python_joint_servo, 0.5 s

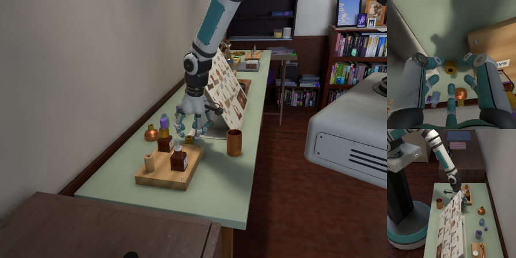R joints 1 50 97 0 22 -47, 658 -6 818, 18 0 -98, 68 72 12, 59, tips 0 -37 147, 35 -11 146, 22 31 147, -22 30 146, -35 -12 147. Torso joints 722. Base. Camera 12 602 1258, 65 -62 -44, -71 -70 -5
arm.servo_j([0.012, 0.879, 1.686, 0.000, 0.390, -0.818])
arm.gripper.move(0.059)
arm.move_thumb(0.000, -0.037, 0.147)
arm.move_index(0.035, -0.011, 0.146)
arm.move_middle(0.022, 0.031, 0.147)
arm.move_ring(-0.022, 0.030, 0.146)
arm.move_little(-0.035, -0.012, 0.147)
torso.move(0.722)
base.move(0.000, 0.000, 0.000)

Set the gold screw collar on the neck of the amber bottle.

arm.servo_j([0.011, 0.910, 1.632, -0.009, 0.426, -0.863])
arm.move_ring(-0.021, 0.030, 0.147)
